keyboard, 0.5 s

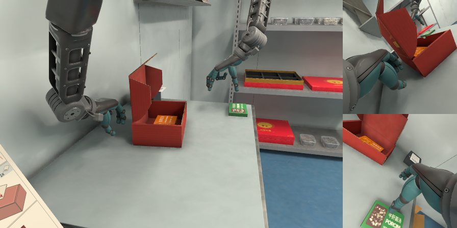R 211 287 1062, 0 100 0, -99 0 17, 94, tips 15 -8 124, 24 101 126, 6 101 126, -10 40 66. L -176 336 780, 17 90 40, -36 43 -83, 36, tips 15 -22 124, 24 -72 125, 6 -72 125, -10 -40 66. Base. Camera 1254, 0 35 94, 100 0 0

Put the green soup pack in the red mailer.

R> d77 f24 w18 e1
